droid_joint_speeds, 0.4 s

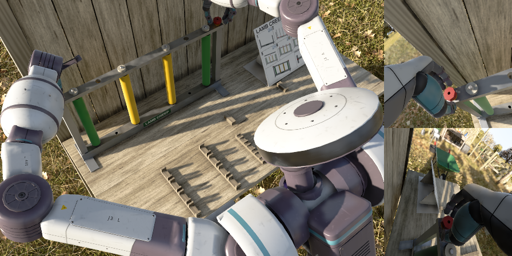R joints 137 24 -118 50 90 -113 134, 895 -364 399, 0 0 -100, -46 -89 0, 42, tips 21 27 153, 33 89 155, 9 90 154. L joints 142 50 -112 85 78 -63 50, 897 361 405, 0 1 -100, -98 -20 0, 42, tips 21 -27 153, 34 -89 155, 9 -89 154. Torso joints 425. Base. Camera -99 435 1326, 51 -33 -80, -58 -82 -4

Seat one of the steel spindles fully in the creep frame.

[0.01, 0.00, 0.01, 0.00, 0.00, -0.01, 0.00, 0.65, 0.000, 0.000, 0.000, 0.000, 0.000, 0.000, 0.000, 0.000, 0.000, 0.00, 0.00, 0.00, 0.00, 0.00, -0.01, -0.01, 0.65, 0.000, 0.000, 0.000, 0.000, 0.000, 0.000, 0.000, 0.000, 0.000, 0.000, 0.000, 0.000, 0.000]
